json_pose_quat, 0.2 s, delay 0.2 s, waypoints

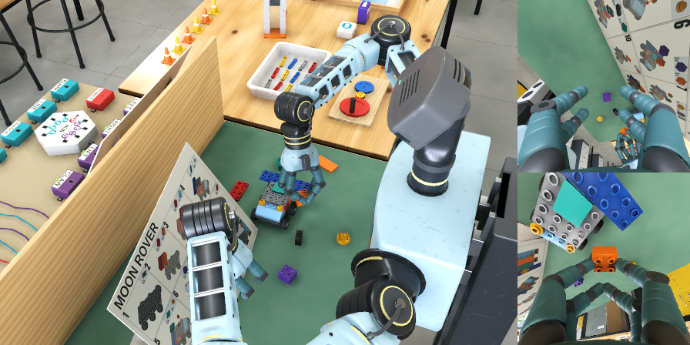R 315 -134 1000, -22 26 -94, -76 -65 0, 25, tips 19 -19 131, 19 22 132, -19 4 127, -19 -6 127. L 332 184 1094, -8 -25 -97, 95 -32 0, 43, tips 19 30 131, 19 -29 131, -19 -30 131, -19 30 131. Base. Camera 39 718 1973, 29 -64 -71, -92 -39 -3
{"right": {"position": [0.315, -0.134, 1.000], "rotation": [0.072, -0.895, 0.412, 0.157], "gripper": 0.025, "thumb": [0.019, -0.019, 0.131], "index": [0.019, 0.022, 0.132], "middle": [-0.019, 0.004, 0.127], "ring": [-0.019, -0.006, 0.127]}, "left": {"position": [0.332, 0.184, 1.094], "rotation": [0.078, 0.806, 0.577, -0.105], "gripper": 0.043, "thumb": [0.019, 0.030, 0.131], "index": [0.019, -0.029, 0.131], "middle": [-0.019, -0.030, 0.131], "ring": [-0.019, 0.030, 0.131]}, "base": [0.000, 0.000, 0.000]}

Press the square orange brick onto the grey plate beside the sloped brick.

{"right": {"position": [0.387, -0.125, 1.040], "rotation": [0.116, -0.727, 0.665, 0.126], "gripper": 0.010, "thumb": [0.019, 0.006, 0.119], "index": [0.019, -0.018, 0.110], "middle": [-0.019, -0.017, 0.112], "ring": [-0.019, 0.015, 0.114]}, "left": {"position": [0.332, 0.184, 1.095], "rotation": [0.078, 0.804, 0.581, -0.104], "middle": [-0.019, -0.029, 0.131], "ring": [-0.019, 0.031, 0.131]}}
